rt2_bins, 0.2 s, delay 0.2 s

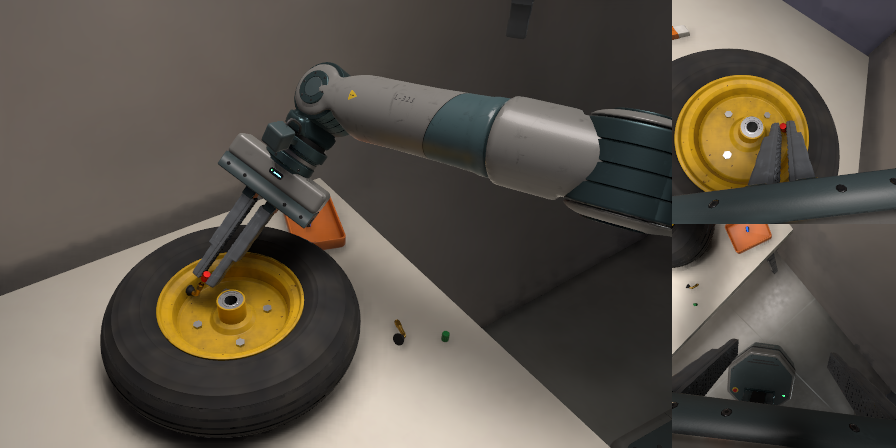R 629 -100 331, 0 0 -100, 0 -100 0, 128. L 932 270 95, 44 55 -71, 89 -15 43, 9. Camera 616 775 654, 22 -73 -64, -95 -30 1

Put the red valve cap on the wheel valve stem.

0 128 128 128 128 128 128 0 129 130 127 128 128 128 243
